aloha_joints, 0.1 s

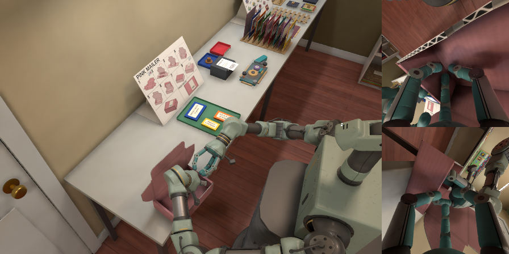R joints 30 35 -31 113 -114 65 129, 485 -44 91, 27 89 -37, 10 36 93, 29, tips 0 -18 143, 22 12 146, -22 13 147. L joints 63 21 -66 88 -121 95 103, 490 -19 25, -15 -51 -85, 25 81 -53, 15, tips 0 15 147, 14 -8 147, -13 -7 147. Torso joints 266. Base. Camera 270 568 1105, 26 -61 -75, -92 -39 0
[1.108, 0.366, -1.156, 1.531, -2.114, 1.663, 1.805, 0.10, 0.000, 0.015, 0.147, 0.014, -0.008, 0.147, -0.013, -0.007, 0.147, 0.521, 0.614, -0.548, 1.978, -1.994, 1.130, 2.253, 0.21, 0.000, -0.018, 0.143, 0.022, 0.012, 0.146, -0.022, 0.013, 0.147, 0.266, 0.000, 0.000, 0.000]

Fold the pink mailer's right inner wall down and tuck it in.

[1.115, 0.371, -1.155, 1.517, -2.104, 1.667, 1.787, 0.13, 0.000, 0.015, 0.147, 0.014, -0.011, 0.148, -0.016, -0.011, 0.148, 0.539, 0.622, -0.545, 1.982, -1.992, 1.154, 2.270, 0.42, 0.000, -0.062, 0.149, 0.022, 0.012, 0.146, -0.022, 0.013, 0.147, 0.265, 0.000, 0.000, 0.000]
